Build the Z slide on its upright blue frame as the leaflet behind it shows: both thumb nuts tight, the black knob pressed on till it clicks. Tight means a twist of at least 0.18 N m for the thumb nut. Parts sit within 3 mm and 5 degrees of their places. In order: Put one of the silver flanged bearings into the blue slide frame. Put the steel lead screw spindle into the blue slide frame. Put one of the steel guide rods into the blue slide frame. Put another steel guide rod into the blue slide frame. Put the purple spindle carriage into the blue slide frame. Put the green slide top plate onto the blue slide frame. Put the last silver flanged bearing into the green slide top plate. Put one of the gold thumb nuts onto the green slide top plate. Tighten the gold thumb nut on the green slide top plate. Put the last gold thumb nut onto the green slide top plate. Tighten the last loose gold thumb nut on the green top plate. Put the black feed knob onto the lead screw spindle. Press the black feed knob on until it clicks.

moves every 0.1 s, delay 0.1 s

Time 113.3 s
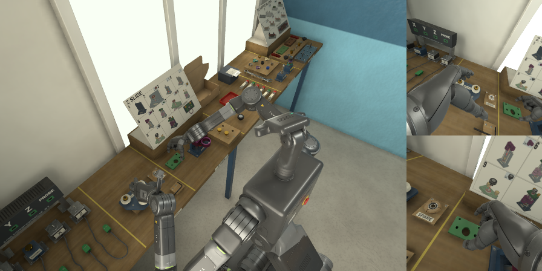C549 R455776455482595475419500559050t515502625i515591625m506544575r490540566l478539559e553700480 L436736390504564576600500495096t515512623i521394624m504394625r487393622l472396602e468751288

hold
hold
R501503499
R500509499
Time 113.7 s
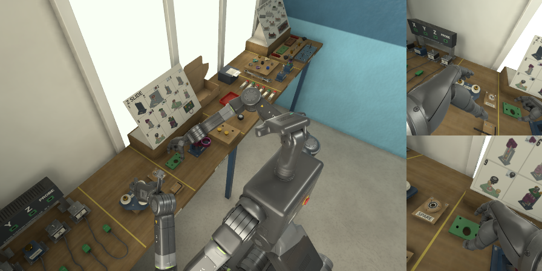C549 R455777455482595475420500560050t515502625i515591625m506544575r490540566l478539559e552701480 L436736390504564577600500495096t515512623i521394624m504394625r487393622l472396602e468751288

R499515498500501500500
R498518498
R499517498500501500500
R501513499e498515500
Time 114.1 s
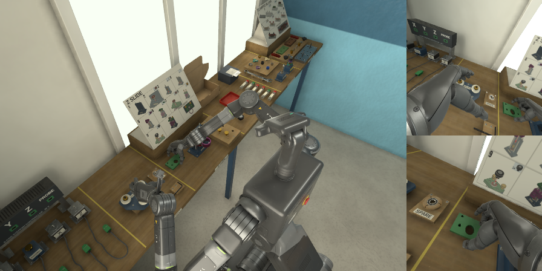C549 R454784454482595475420500560050t515502625i515591625m506544575r490540566l478539559e550706479 L436736390504564576600500495096t515512623i521394624m504394625r487393622l472396602e468751288

R501509500e501515502
R502507500e502512502
R502504500e501508501
Rt499502500i500496500
